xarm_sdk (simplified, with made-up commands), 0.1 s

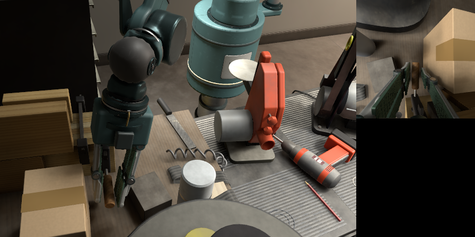R 727 -641 74, 22 -23 -95, -11 -97 22, 34. Camera 1200 -702 738, -67 29 -68, 33 94 8
arm.set_servo_cartesian([726.9, -640.9, 73.8, 167.2, -13.6, -3.4])
arm.set_gripper_position(179)

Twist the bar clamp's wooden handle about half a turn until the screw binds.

arm.set_servo_cartesian([727.1, -641.0, 73.4, 170.7, -13.9, -4.2])
